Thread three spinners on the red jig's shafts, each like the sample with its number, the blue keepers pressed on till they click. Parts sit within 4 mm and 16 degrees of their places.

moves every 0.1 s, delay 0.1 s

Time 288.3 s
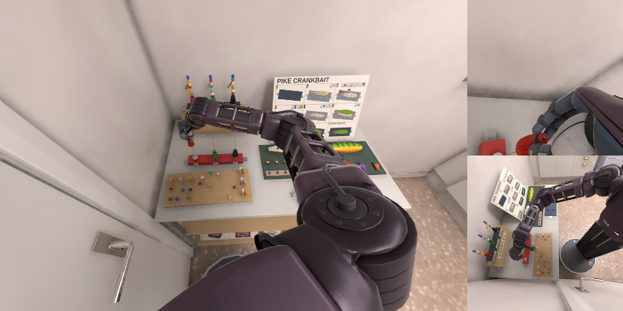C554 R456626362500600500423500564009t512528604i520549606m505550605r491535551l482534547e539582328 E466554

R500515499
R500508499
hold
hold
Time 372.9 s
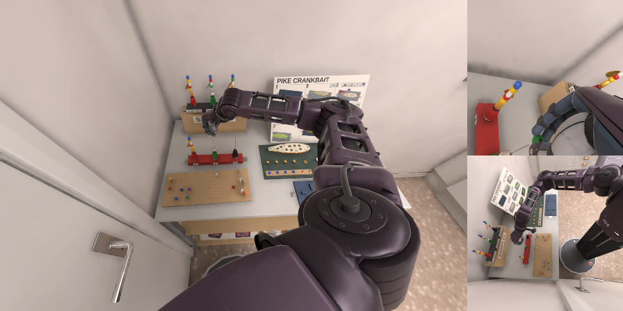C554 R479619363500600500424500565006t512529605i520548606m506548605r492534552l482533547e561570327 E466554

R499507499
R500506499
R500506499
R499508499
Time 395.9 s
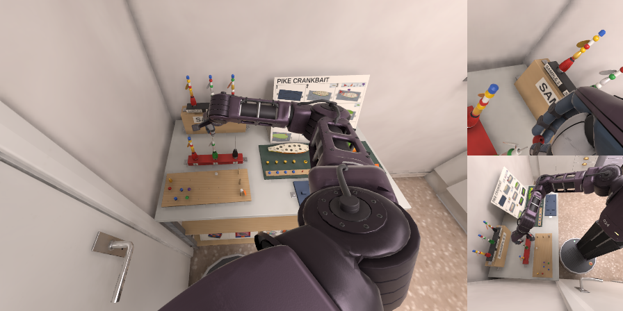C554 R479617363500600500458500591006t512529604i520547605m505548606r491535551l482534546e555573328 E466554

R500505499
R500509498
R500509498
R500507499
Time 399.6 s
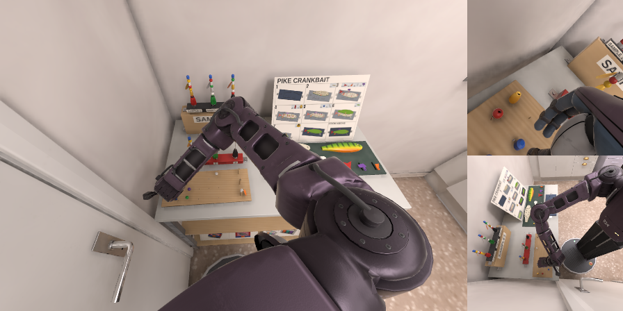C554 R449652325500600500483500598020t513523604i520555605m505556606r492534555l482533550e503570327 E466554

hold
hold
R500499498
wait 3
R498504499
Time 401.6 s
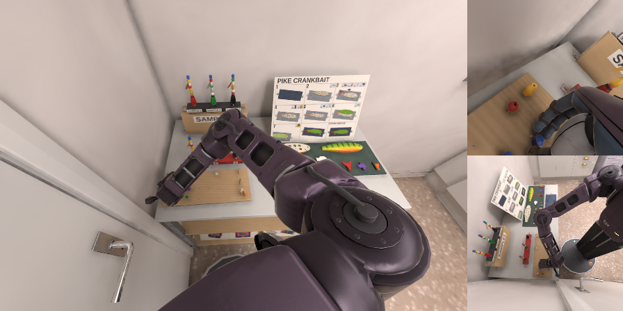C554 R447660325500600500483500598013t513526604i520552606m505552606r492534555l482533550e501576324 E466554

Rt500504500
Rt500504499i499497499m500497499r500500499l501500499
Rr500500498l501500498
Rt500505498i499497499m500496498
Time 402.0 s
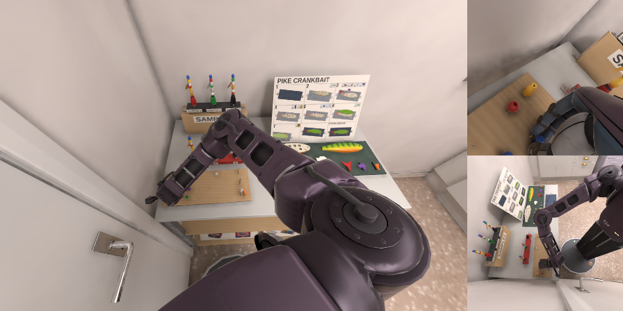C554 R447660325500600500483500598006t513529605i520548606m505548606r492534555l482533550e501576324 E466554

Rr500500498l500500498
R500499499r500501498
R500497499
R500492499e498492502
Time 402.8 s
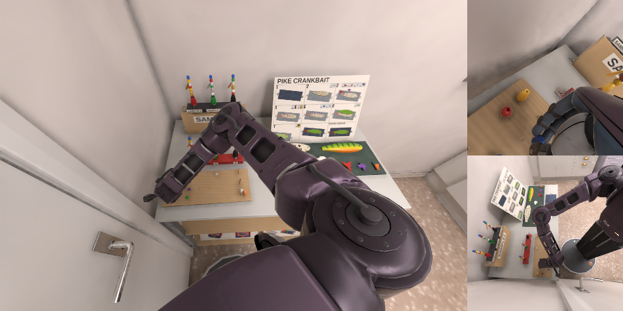C554 R447654325500600500482500598005t513529604i520547605m506547605r492534552l482533547e502571326 E466554

R512449513500495500500e520452515
R518452519500495500500e532459514
R523457526500494499500
R528464532499494499500
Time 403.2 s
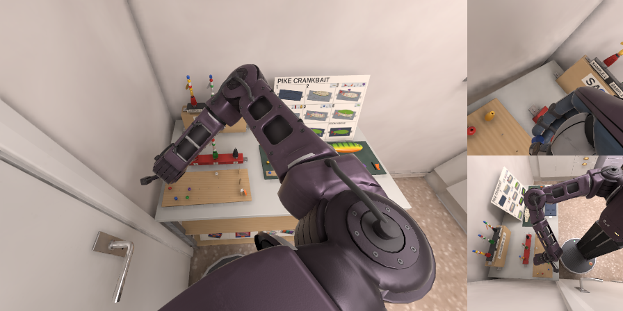C554 R452633331499600500475499597005t513529604i520547605m506547605r492534552l482533547e510552333 E466554

R531471535500494500500
R533478537500494500500e554488502
R534484538500494500500e554498498
R533490537500495500500e549504496
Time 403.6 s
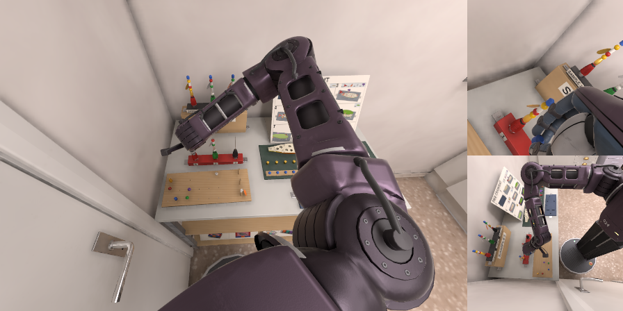C554 R465620347500600500466500594005t513529604i520547605m506547605r492534552l482533547e532542335 E466554

R530493535500495500500e541502494
R522497525501496499500e526500495
R513499514e515504497
R505499506500499500500e510504498
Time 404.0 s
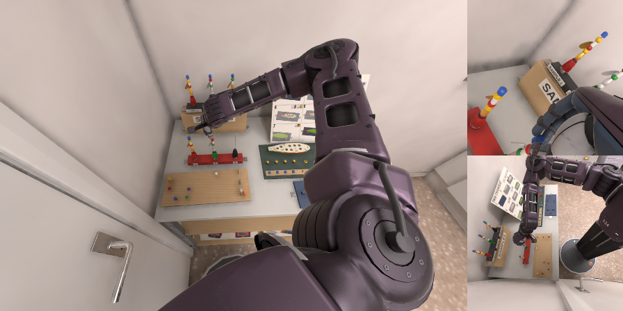C554 R477617361500600500459500591005t513529604i520547605m506547605r492534552l482533547e548543333 E466554

hold
hold
hold
R499505500
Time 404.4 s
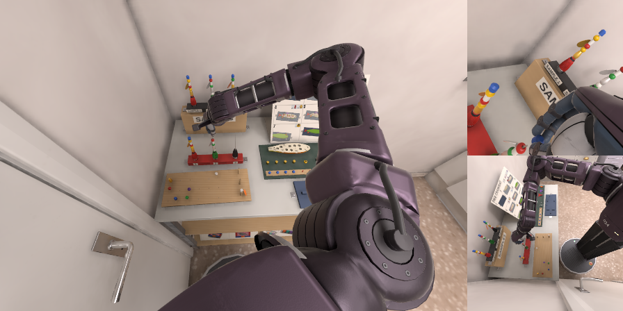C554 R479617363500600500458500591005t513529604i520547605m506547605r492534552l482533547e550544333 E466554

R498510500
R499510500
R499507499
R499505498
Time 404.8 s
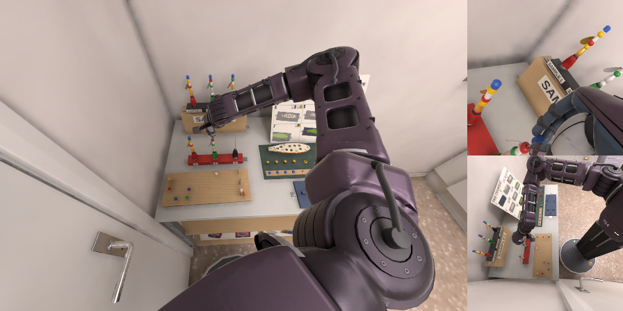C554 R479620364500600500458500591005t513529604i520547605m506547605r492534552l482533547e549546333 E466554

R500505498
R500504499
R499502499
hold
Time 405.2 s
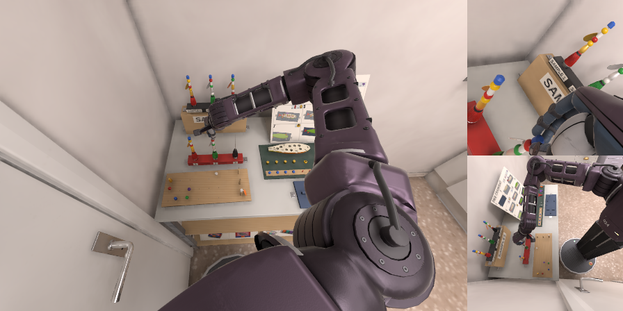C554 R479623364500600500458500591005t513529604i520547605m506547605r492534552l482533547e549547334 E466554

hold
Rt500504500i500499500m500498500l500501499
Rt500501500m500499500l500501500
Rt500499500i500501500m500501500l500499500
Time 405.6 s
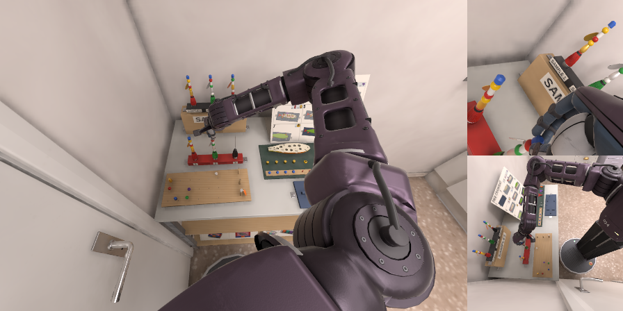C554 R479623363500600500458500591006t512528604i520547605m506547605r492534552l482533547e548548334 E466554

Rt500497500i500503500m500503500l500499501
Rt500495500i500506500m500506500
Rt500494500i500508500m500508500r500500502l500500501
Rt500498500i500506500l501500501
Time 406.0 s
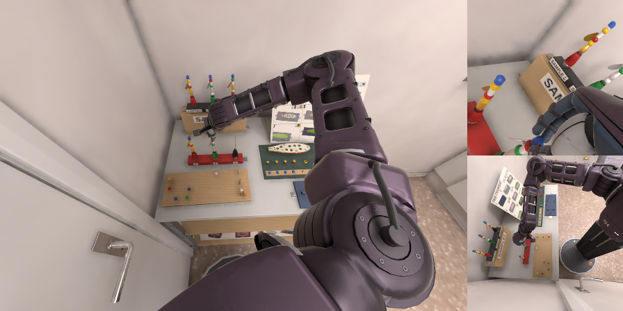C554 R479623363500600500458500591011t512525605i520550606m506550606r492535552l482532547e548548334 E466554

Rm500503500l501500501
Rr500500502l501500501
Rl500500501
Rl500500501
R496499496499500504500r500499501
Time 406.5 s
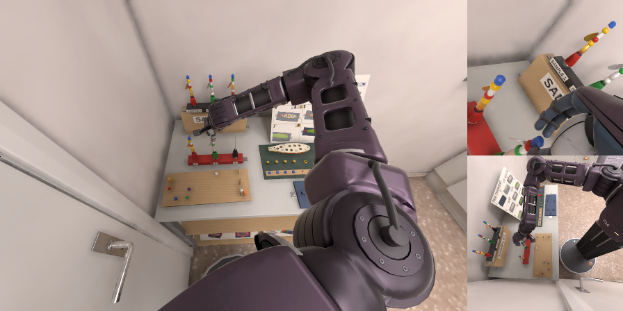C554 R479623363500600500458500591019t512523605i520555606m506555606r492534555l482532549e548548334 E466554

R492499493497500509500
R490498487495500511500
R490498483495500511500
R494504484495500510500
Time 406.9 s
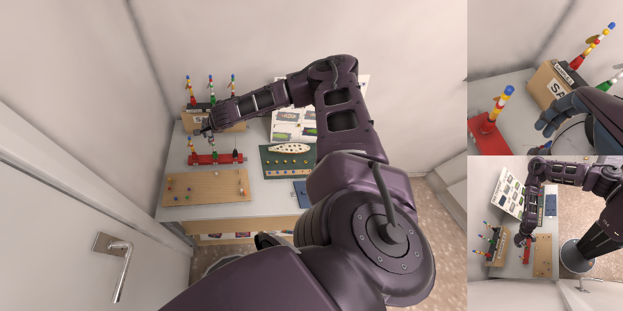C554 R475622360488599494458500591019t512523605i520555606m506555606r492534556l482532550e551549333 E466554

R497510489496500510500
R500510494
R500506498499500502500
R499505499
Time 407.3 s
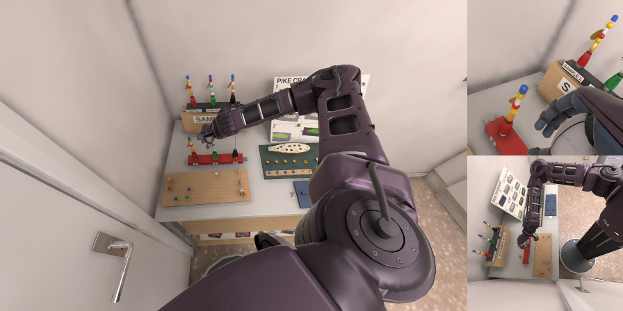C554 R474626356477597490458500591019t512523605i520555606m506555606r492533556l482532550e554553332 E466554

R499505499e497499501
R500506498
R500508498
R500510498
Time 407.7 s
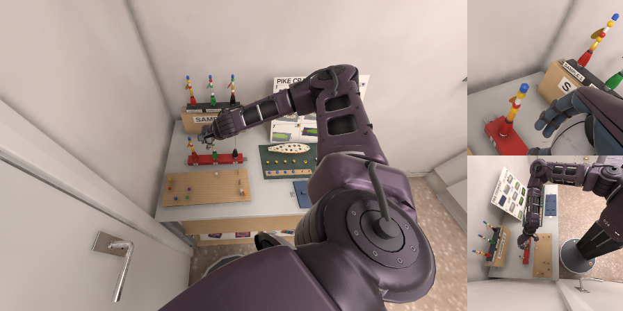C554 R473627357477597490458499591019t512523605i520555606m506555606r492533556l482532550e553554333 E466554

R500512498r500501500
hold
hold
hold
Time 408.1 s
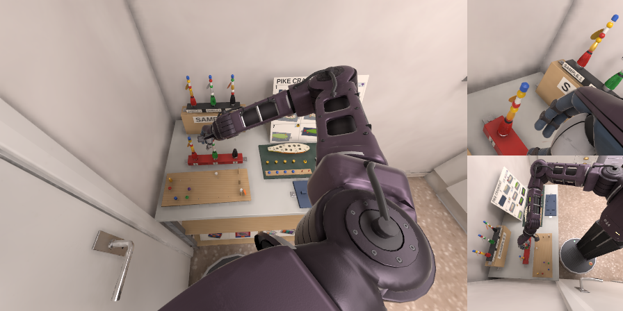C554 R473627357477597492458498591019t512523605i520555606m506555606r492534555l482532550e553554333 E466554

R500505499
R500499499
R499491502499500497500
R500484505502500494500
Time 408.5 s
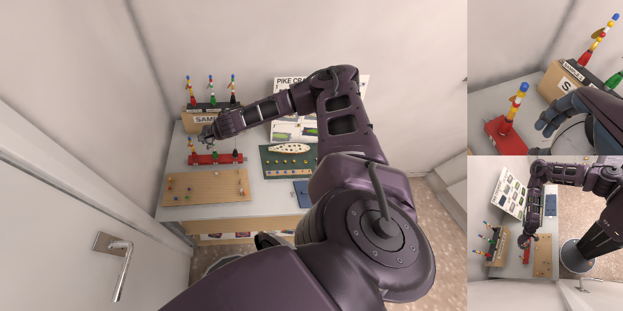C554 R474626356478597490458500591019t512523605i520555606m506555606r492534555l482532550e553554332 E466554

R503487510504500491500
R507495515505500489500
R509501513505500488500
R510502508505500489500
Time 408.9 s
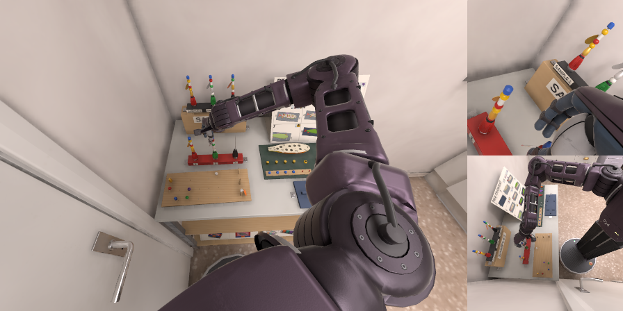C554 R476623362492600497458500591019t512523605i520555606m506555606r492534556l482532550e551549333 E466554

R506501503503500493500
hold
hold
Rt500507500i500494500m500494500
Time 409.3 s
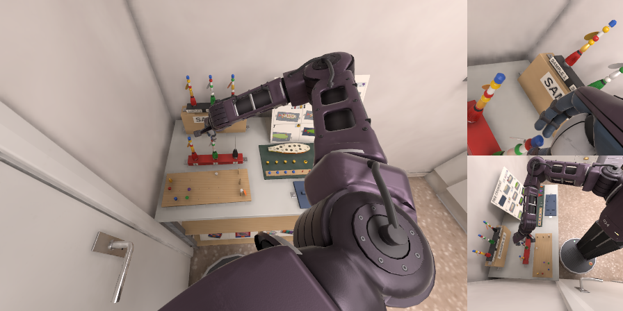C554 R479623364500600500458500591019t512523605i520555606m506555606r492534556l482532550e549548334 E466554

hold
Ri500494500m500494500
Rt501503499i500499499m500499499
Rt501505498i499499499m500499499r500500498l500501499
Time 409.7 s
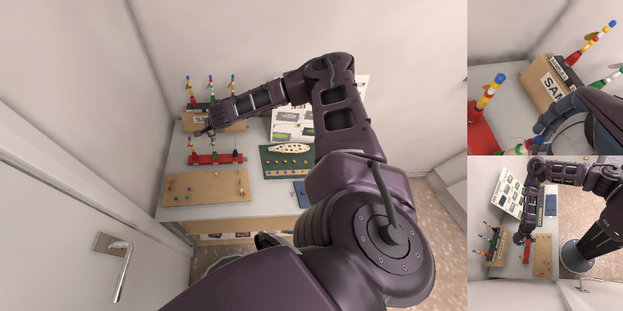C554 R479623363500600500458500591009t512528605i520550606m506549606r492534556l482532550e549548334 E466554

Rt501506498i499498499m500498499l500501498
Rt501507499i500497500r500500497
Rl500500498
Rr500500498
R499499499
R499498499t501506498
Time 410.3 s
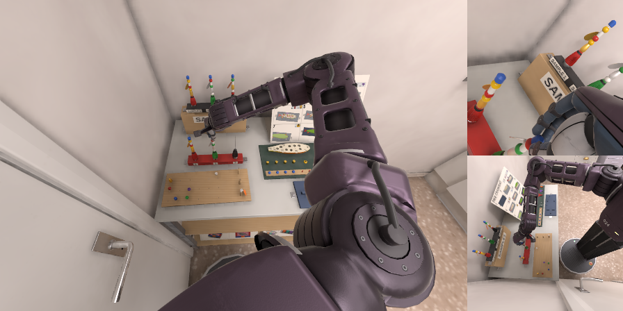C554 R479623363500600500458500591006t512529605i520548605m506548605r492534552l482533547e549548334 E466554

R499497500
R499497500e499495500
hold
R499498499
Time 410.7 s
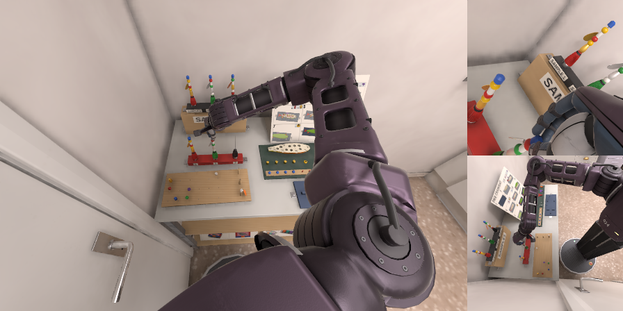C554 R479623363500600500458500591007t513529605i520548605m506548605r492534552l482533547e549547334 E466554

hold
hold
R499498499t500505499
R499497499t500502500i500499500
R499497499t500499500i500501500m500501500
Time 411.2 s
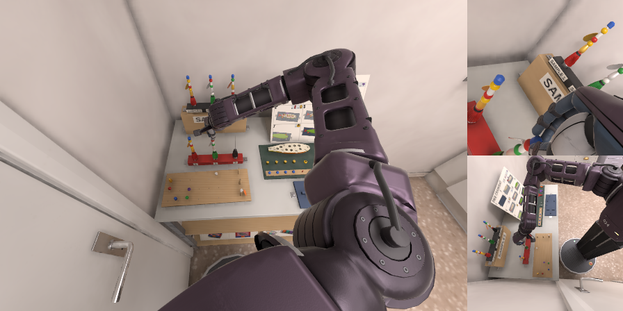C554 R479622363500600500458500591007t513529605i520548605m506548605r492534552l482533547e548547334 E466554

R499495499t500497500i500504500m500504500
R498489497500497500500t500495499i500506500m500506500
R495482494500495500500t500494499i500507500m500506500r500500502l500500501
R483479484500494500500t500496499
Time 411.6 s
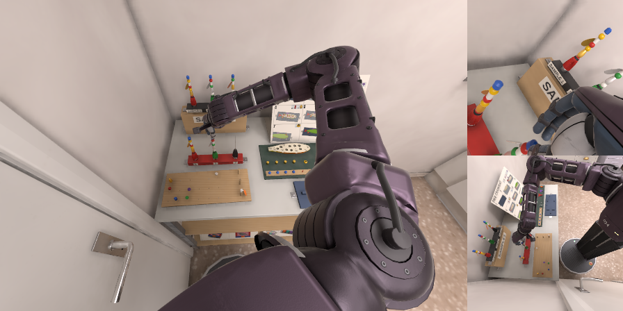C554 R478619363500600500456500590014t513525605i520551605m506552605r492534552l482533547e549546333 E466554

R470483474500494500500t500498500l501499502
R461497468500494499500r500500502e468498506
R458512465500493499500t500501500l500500501e460504506
R459522466500493500500l500500501e458511504
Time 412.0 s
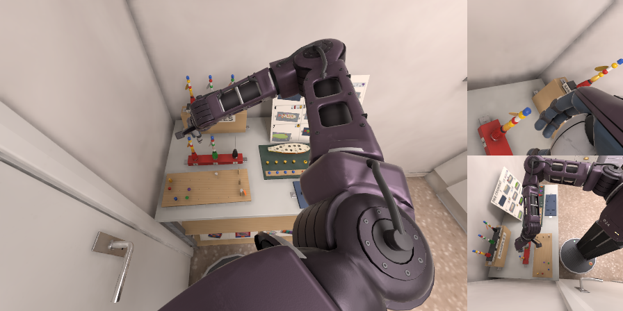C554 R465615352500600500448500585020t513522605i520555605m506555605r492534554l482532549e542543335 E466554

R462527468500493500500
R464530469500493500500
R465533469500493501500l500500501
R467536471500493501500e464528493
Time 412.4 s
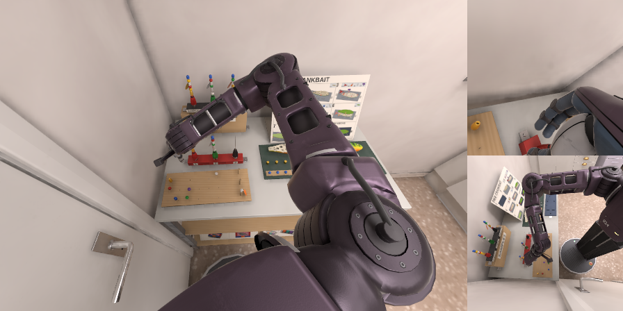C554 R449627338501600500439501579019t513523604i520555605m506555605r492534555l482532549e524550335 E466554

R470540474500493501500e465529490
R476542479501494500500e471531488
R483541484501494500500e480531488
R491531491500496501500e489524491
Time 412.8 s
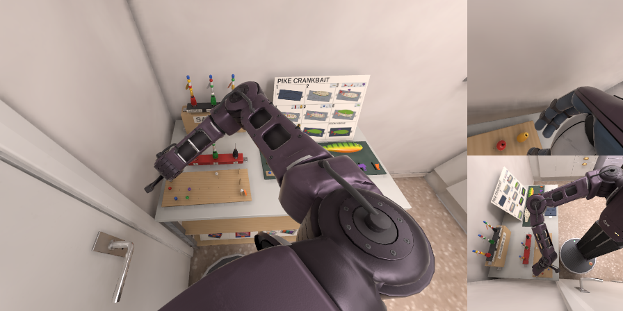C554 R437645328501600500432500573019t513523604i520555605m506555605r492534555l482532550e509563331 E466554

R497520496500498501500e496515495
R500509499
R501503499
hold
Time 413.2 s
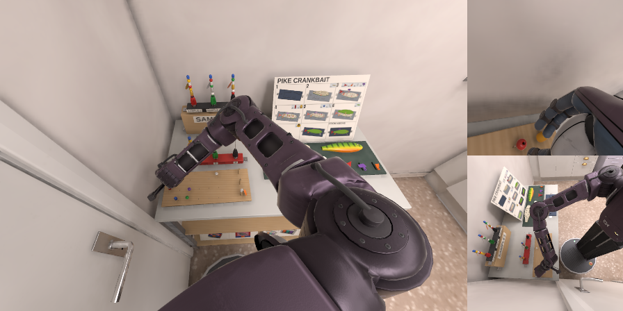C554 R436652327500600500429500571019t513523604i520555605m506555605r492534555l482532550e506570328 E466554

hold
R498503499
R497508498
R497514497
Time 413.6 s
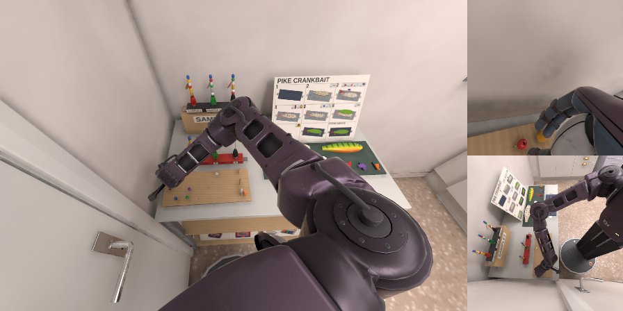C554 R435653327500600500430500571019t513523604i520555605m506555605r492534555l482532550e505570328 E466554

R498517497
R499515498
R499509498
R499504498
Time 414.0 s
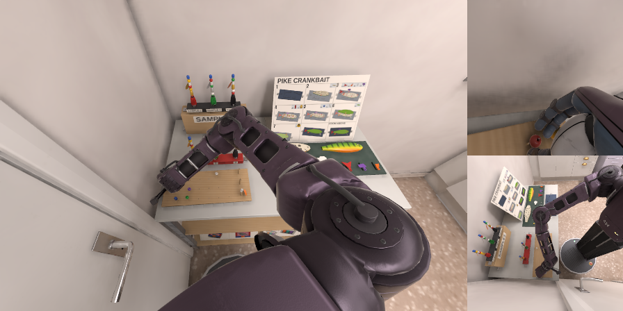C554 R435660327500600500429500571019t513523604i520555605m506555605r492534555l482532550e504575326 E466554

R500501498
hold
hold
Rt500505500i500495500m500496500
hold
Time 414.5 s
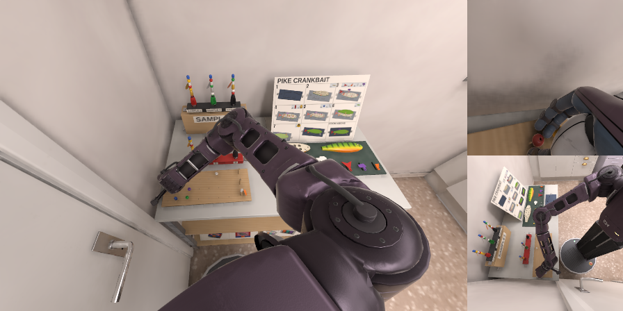C554 R435660326500600500430500571019t513523604i520555605m506555605r492534555l482532550e504576326 E466554

Ri500495500m500496500
Rt500504500i500495500m500496500
Rt500504500m500496500
Rt500503499i499498499m500499499l501500499
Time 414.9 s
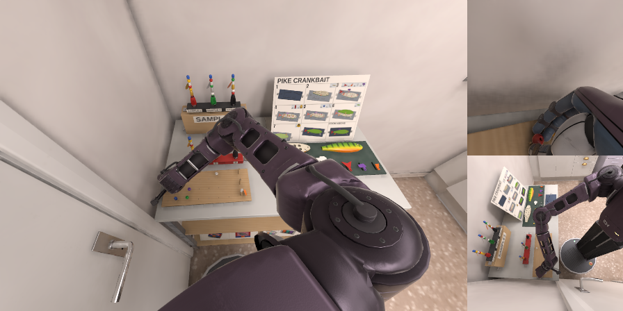C554 R435660326500600500430500571009t513528605i520549606m506550605r492534555l482532550e504576326 E466554

Rr500500498l501501498
Rt500506498i499497499m499498499
Rt501505499i500497500r500500498l500500498
R499499499r500500498l500500498
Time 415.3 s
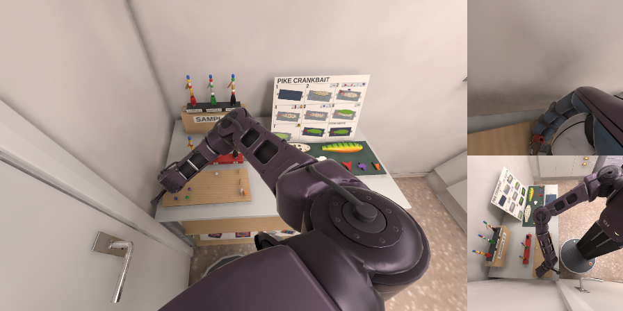C554 R435660326500600500430500571007t512529604i520549605m505550605r492534554l482533548e504576326 E466554

R500497499
R500494499
R502489500e501490504
R510481505
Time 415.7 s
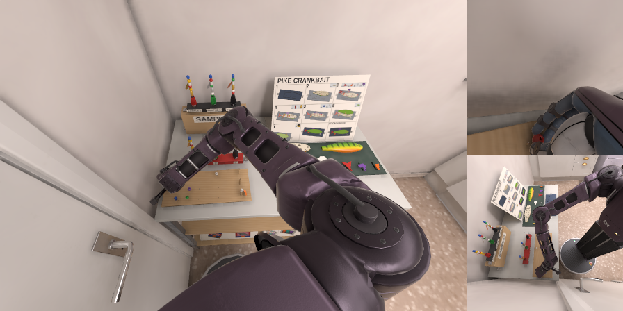C554 R435659326500600500429500571006t512530604i520549606m505548605r492534552l482533547e504575326 E466554

R520474510
R529470515
R534469518e536472515
R537470520e538471512
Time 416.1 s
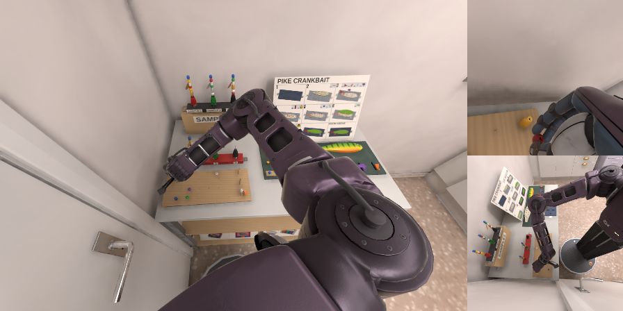C554 R445648332500600500430500571006t512530604i520549606m505548605r492534552l482533547e513567331 E466554

R538471520e543471509
R538472520e544474505
R538472520i499496498e548479501
R539473521e548483497
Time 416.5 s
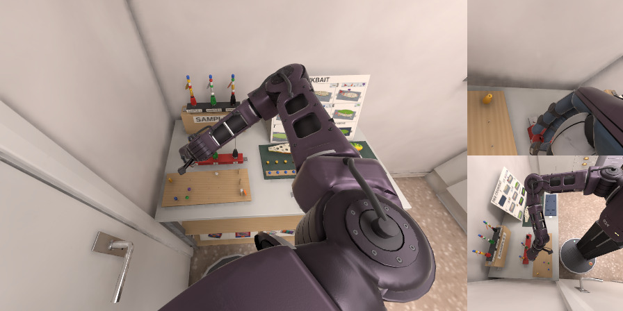C554 R461635341500600500430500571006t512530604i520549606m505548605r492534552l482533547e531555335 E466554

R539475521e549485493
R540476521e549491490
R541477522
R541480522e545495483
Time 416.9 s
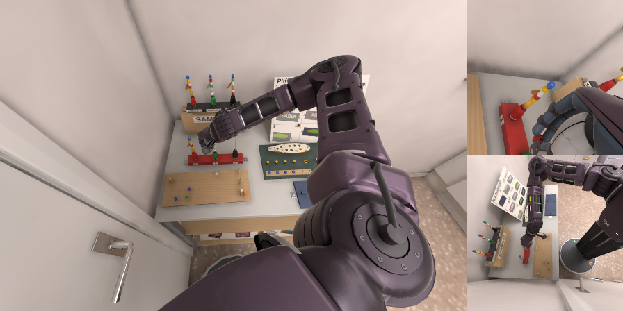C554 R478624351500600500430500571006t512530604i520548605m505548605r492534552l482533547e552549333 E466554

R541482522
R539487521
R534491519e526502485
R524495514
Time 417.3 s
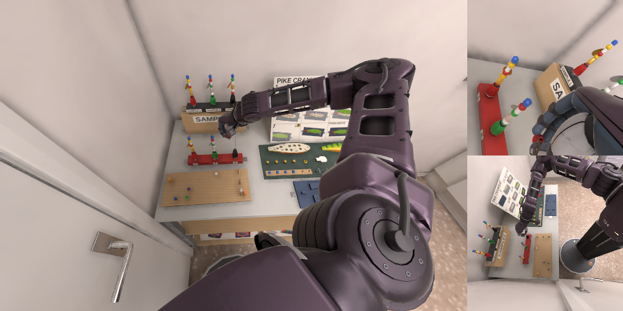C554 R495617361500600500430500571006t512530604i520548605m505548605r492534552l482533547e569547325 E466554

R515499508
R507500504
hold
R499499499
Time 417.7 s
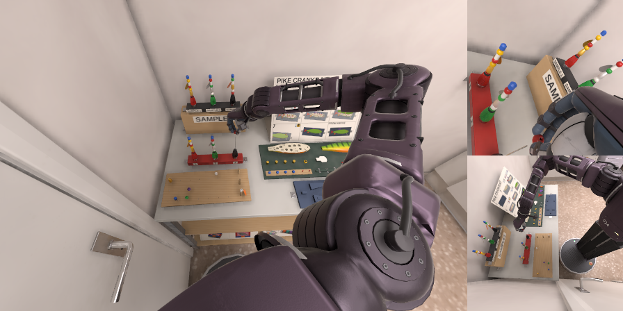C554 R501617365500600500429500571006t512530604i520548605m505548605r492534552l482533547e575548322 E466554

hold
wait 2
R499506499
R499511498
R499510498
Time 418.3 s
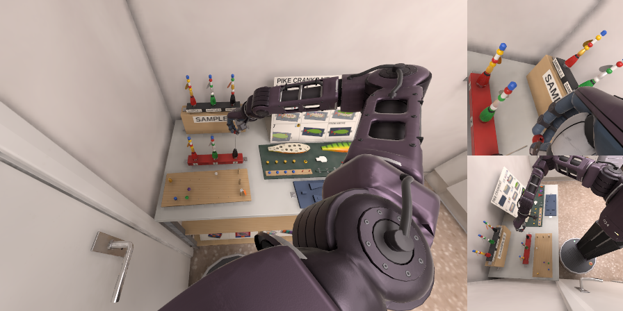C554 R501618365500600500429500571006t512530604i520548605m505548605r492534552l482533547e574548322 E466554

R500507499
R500506499
R500506499
R499508499
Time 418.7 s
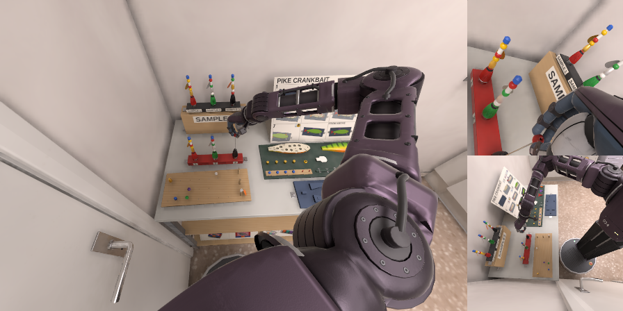C554 R501622364500600500430500571006t512530604i520548605m505548605r492534552l482533547e574549323 E466554

R499511499
R499517499
R499520499
R500518499
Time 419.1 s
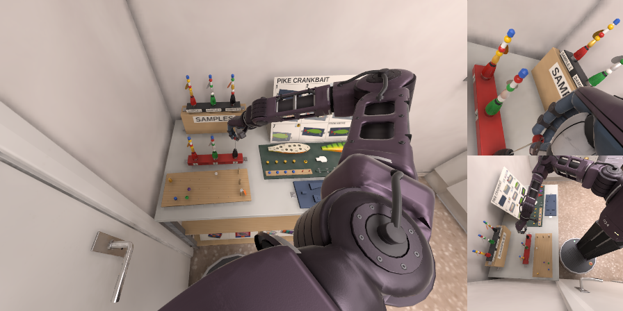C554 R501627365500600500429500571006t512530604i520548605m505548605r492534552l482533547e572551324 E466554

R500513499
R499507498
hold
hold
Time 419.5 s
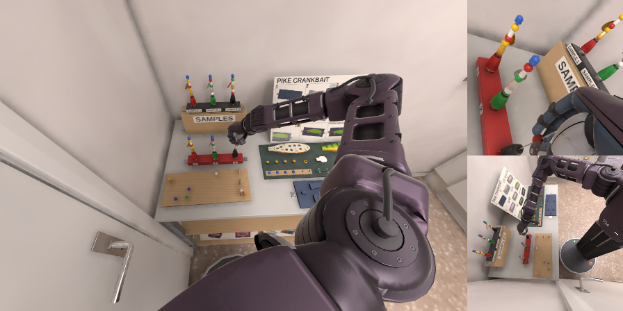C554 R501633364500600500429500571006t512530604i520548605m505548605r492534552l482533547e570554325 E466554

R500499499t500503499i499498500
R500498499t500501500i500499500m500499500
R500497499t500499500i500501500m500501500
R499495499t500497500i500503499m500503500
